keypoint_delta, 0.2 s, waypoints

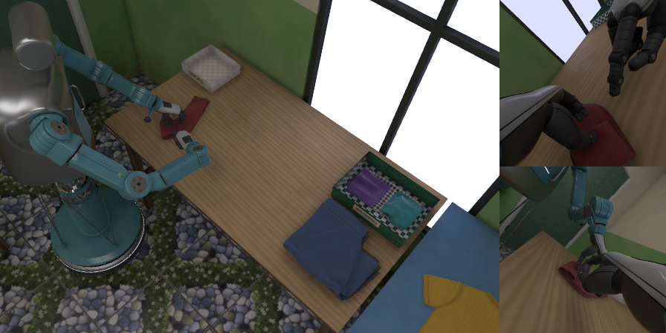R -242 1479 1150, -20 90 39, -41 -44 80, 0, tips 33 78 94, 29 110 122, 6 40 64. L -285 1492 1275, 4 100 1, -95 4 -32, 31, tips 15 -24 124, 21 -70 126, 4 -70 126. Base. Camera 1538, 2 82 58, 100 -3 0

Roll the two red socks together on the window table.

Rt500500500i500500500m500500500 L495490499505502501513497505t500504500i500497500m500497500 B500500500
